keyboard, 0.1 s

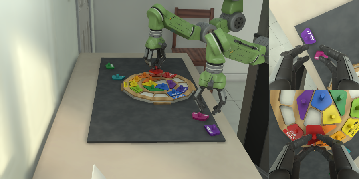R 106 542 1475, 0 100 0, -88 0 -47, 8, tips 18 -12 146, 18 12 146, -18 6 144, -18 -6 144. L 282 548 1042, 0 100 0, -94 0 35, 27, tips 18 21 146, 18 -21 147, -18 -21 146, -18 21 146. Base. Camera 632, 1 42 91, 100 -2 0

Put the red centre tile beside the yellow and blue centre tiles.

R> d9 f4 s9 e6 x8 ring 0 0 -1 L> d5 f2 s5 q2 x1
